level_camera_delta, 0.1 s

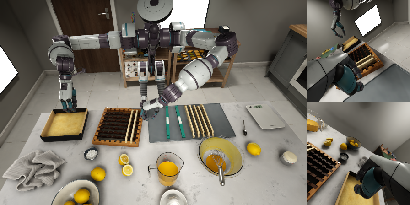R -476 735 719, -1 100 0, -3 0 -100, 15, tips 21 40 153, 30 75 154, 6 76 155. L -23 827 725, -4 100 -1, 100 4 0, 15, tips 21 -40 153, 30 -75 154, 6 -76 155. Base. Camera 913, 0 70 72, 100 0 0

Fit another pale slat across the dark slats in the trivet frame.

R500500500500500500499t500500500i500500500m500500500 L555500507501499499500t500500500i500500500m500500500 B500500500
